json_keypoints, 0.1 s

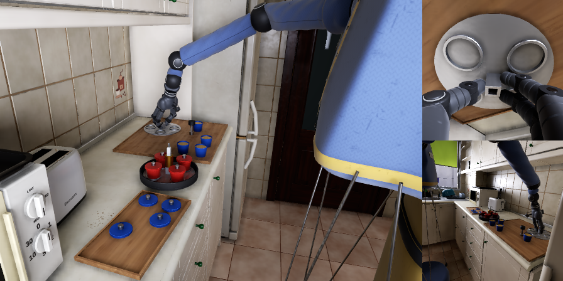R 958 -527 940, 33 -15 -93, 40 92 0, 18, tips 0 -20 176, 15 20 178, -15 20 178. Base. Camera 156 759 1462, 35 -86 -38, -92 -39 4
{"arm": {"points": [917.7, -509.2, 1052.2, 950.2, -544.1, 940.5, 965.2, -509.3, 940.4], "thumb": [0.0, -20.3, 176.5], "index": [15.2, 20.0, 178.0], "middle": [-15.2, 20.2, 177.8]}, "base": [0.0, 0.0, 0.000]}

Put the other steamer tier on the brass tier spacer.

{"arm": {"points": [916.9, -508.3, 1059.9, 952.4, -536.5, 948.3, 961.5, -515.5, 948.2], "thumb": [0.0, -8.6, 172.5], "index": [15.2, 10.4, 175.1], "middle": [-15.2, 11.6, 174.9]}}
